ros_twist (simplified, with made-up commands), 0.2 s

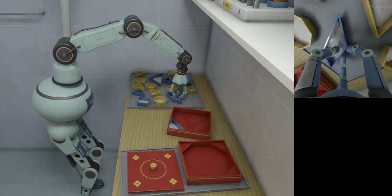R 609 87 34, -9 -2 -100, 95 31 -9, 22, tips 0 -19 146, 16 9 147, -17 10 147. Base. Camera 392 -1236 773, 2 87 -50, 100 -1 1

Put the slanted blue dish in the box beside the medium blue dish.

twist: {linear: {x: 0.000, y: 0.000, z: 0.000}, angular: {x: 0.00, y: 0.00, z: 0.00}}
gripper: {position: 0.013}
thumb: {thumb_x: 0.000, thumb_y: 0.010, thumb_z: 0.000}
index: {index_x: -0.010, index_y: -0.005, index_z: 0.000}
middle: {middle_x: 0.010, middle_y: -0.008, middle_z: 0.000}
cmd_vel: {linear: {x: 0.000, y: 0.000}, angular: {z: 0.00}}
